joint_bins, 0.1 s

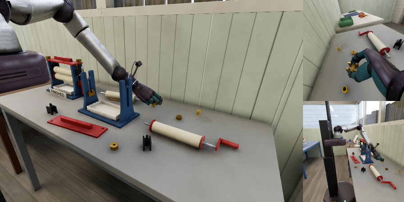R joints -28 85 -39 91 119 -19 33, 589 -190 68, 65 -29 -70, -41 -91 0, 24, tips 15 27 124, 23 66 125, 7 66 125, -10 42 56, -21 40 52. Torso joints 827. Base. Camera -84 -565 397, 78 48 -40, 53 -85 2

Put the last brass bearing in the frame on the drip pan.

127 117 126 135 129 127 119 24 128 128 128 128 128 128 128 128 128 128 128 128 128 128 128 128 128 128 128
